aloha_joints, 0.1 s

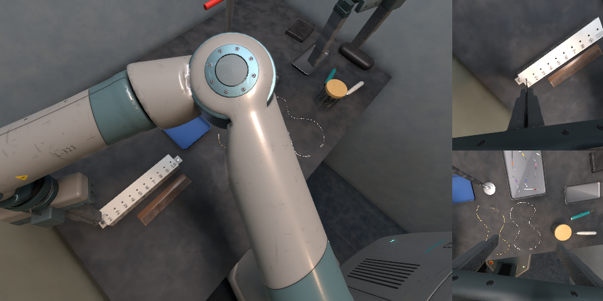R joints 118 33 -89 99 -64 103 -111, 550 -156 304, 0 0 -100, 0 -100 0, 128. L joints 109 -12 105 101 -116 -79 87, 500 500 98, -17 -3 -99, -18 -98 6, 3. Torso joints 582. Camera 334 293 644, 30 -26 -92, -48 -87 9
[1.895, -0.207, 1.828, 1.761, -2.017, -1.379, 1.514, 0.02, 2.067, 0.583, -1.545, 1.726, -1.109, 1.793, -1.941, 1.00, 0.582]

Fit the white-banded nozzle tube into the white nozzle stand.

[1.888, -0.208, 1.833, 1.759, -2.009, -1.376, 1.516, 0.00, 2.067, 0.583, -1.545, 1.726, -1.109, 1.793, -1.941, 1.00, 0.582]
